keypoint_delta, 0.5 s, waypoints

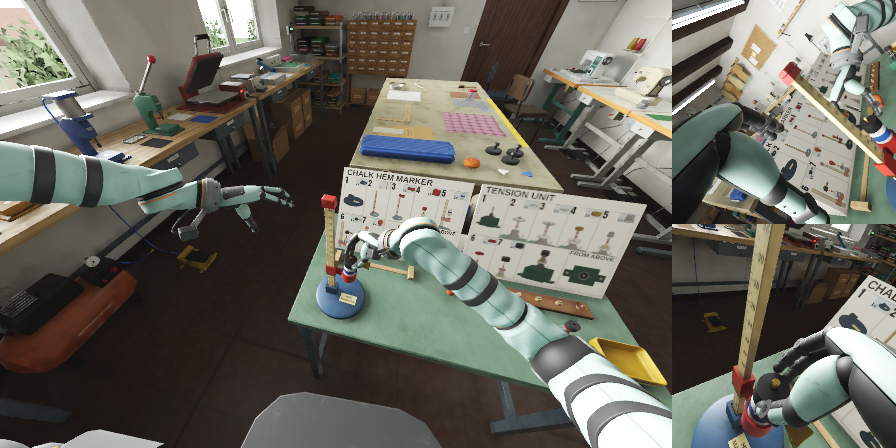R 39 464 351, -46 88 -11, -26 -2 96, 32, tips 14 16 105, 19 61 105, 3 61 106. L -147 339 375, 41 89 18, -82 45 -36, 81, tips 13 10 103, 18 -89 104, 3 -89 105. Base. Camera 666, 0 70 72, 100 1 0

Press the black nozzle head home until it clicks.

R481476494538515501528514513t499497500i499504500m500505500 L500500500 B500500500
